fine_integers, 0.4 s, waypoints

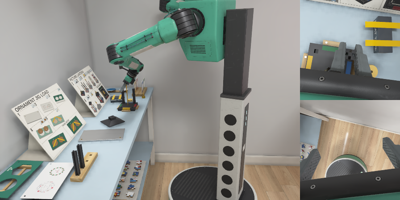R 229 -548 465, 30 -19 -93, -66 -75 -6, 110. L 662 39 126, 53 25 -81, 43 -90 0, 15. Base. Camera -455 1359 637, 52 -78 -33, -84 -54 -5
22886,-54801,46483,28173,-10785,5492,11000,66248,3930,12557,-27991,-6361,-9018,1505,0,0,0

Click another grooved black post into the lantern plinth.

22886,-54801,46483,28167,-10782,5507,11000,66248,3930,11157,-27919,-6321,-9116,5,57,25,-8
